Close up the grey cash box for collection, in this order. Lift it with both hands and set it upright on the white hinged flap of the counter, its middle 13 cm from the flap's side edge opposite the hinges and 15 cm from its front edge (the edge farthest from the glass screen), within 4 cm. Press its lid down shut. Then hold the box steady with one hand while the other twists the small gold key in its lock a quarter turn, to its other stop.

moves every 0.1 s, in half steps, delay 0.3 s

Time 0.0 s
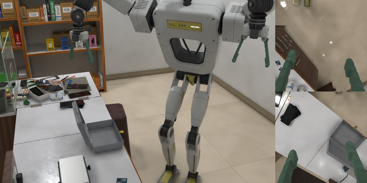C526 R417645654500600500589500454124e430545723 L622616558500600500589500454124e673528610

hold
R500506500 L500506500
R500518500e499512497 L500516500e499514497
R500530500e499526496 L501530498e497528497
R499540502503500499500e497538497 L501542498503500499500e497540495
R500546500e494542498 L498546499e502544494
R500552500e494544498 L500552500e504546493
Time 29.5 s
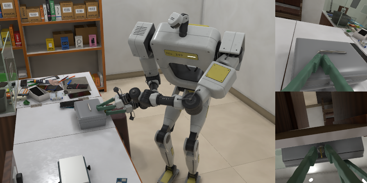C526 R444741673406510469532502405020e528723769 L433725655406535499495491599000e573696614

R523502505504500499500 L503494499
R544502512504500499518 L511470499501500498535
R563502520 L527444500
R569500522500500500520 L542434501501500498540
R561500519e527480519 L551440499501500498531
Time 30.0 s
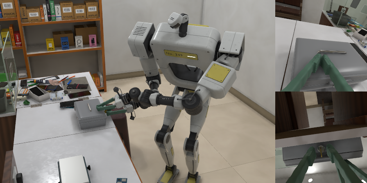C526 R446741674406510469532503405028e529723769 L434724655407536499495491599003e573696614

R545500516e506490514 L547450498500500500500
R530502512e493498508 L535468501
R517500505e492500504 L521482500
R508500502
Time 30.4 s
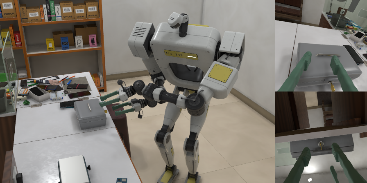C526 R460741678406511469532504405056e537718773 L442712655407537499495490599058e577694608

hold
hold
hold
hold
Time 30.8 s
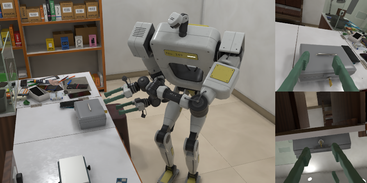C526 R464741679406511469532504405056e536717774 L447707655407536499495491599061e580694605

hold
hold
R502500501
hold
R500500500
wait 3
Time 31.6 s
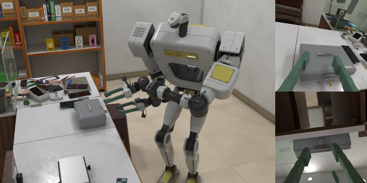C526 R465741679406511469532504405056e537717774 L447707655407536499495490599061e580694605

hold
hold
hold
hold
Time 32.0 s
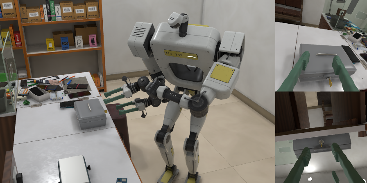C526 R464741679406511469532504405056e537717774 L447707655407536499495490599061e580694605

hold
hold
hold
hold
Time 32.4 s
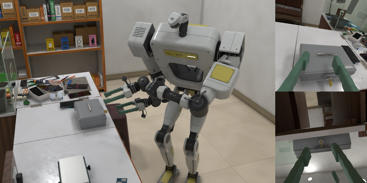C526 R464741679406511469532504405056e537717774 L447707655407536499495490599061e580694605

done
